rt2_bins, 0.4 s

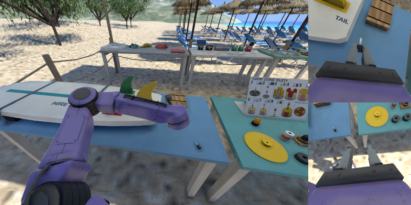R 402 -325 295, 58 27 -77, 43 -91 0, 45. L 546 200 161, 60 38 -70, 54 -84 1, 18. Base. Head 30 36. Camera 125 44 588, 69 41 -59, 51 -86 0

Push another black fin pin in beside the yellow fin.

0 128 128 128 128 128 128 132 133 203 134 130 128 113 255 128 128 128 128 128
